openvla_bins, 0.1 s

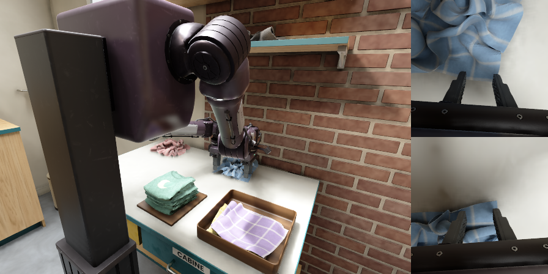R 210 181 1036, -1 95 32, -50 27 -82, 42. L 60 152 1110, -2 95 32, -36 29 -89, 42. Base. Camera 530, 1 -95 -32

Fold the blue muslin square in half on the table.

128 132 130 128 128 128 97 128 132 129 128 128 128 98 128 128 128
